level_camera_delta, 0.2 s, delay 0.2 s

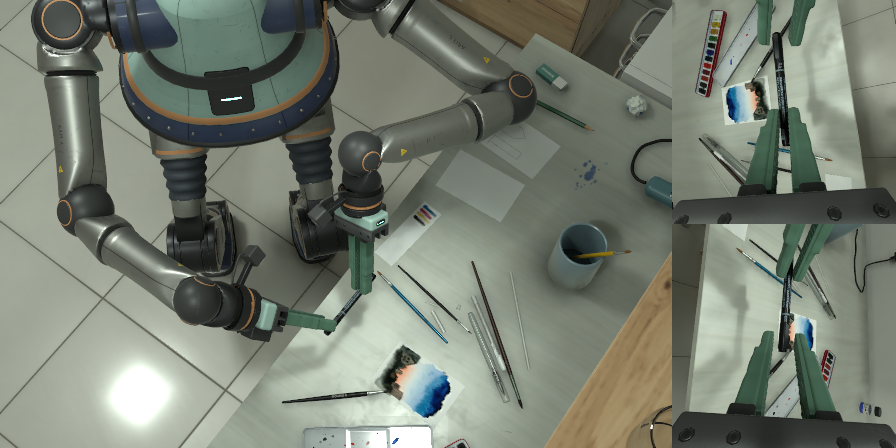R -40 1450 513, 76 64 8, 59 -65 -48, 22. L 22 1453 579, 1 81 -58, -70 42 57, 9. Camera 1573, -1 90 43, 100 1 0

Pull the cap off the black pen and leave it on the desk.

R505505500500500500500 L500500500500500500491
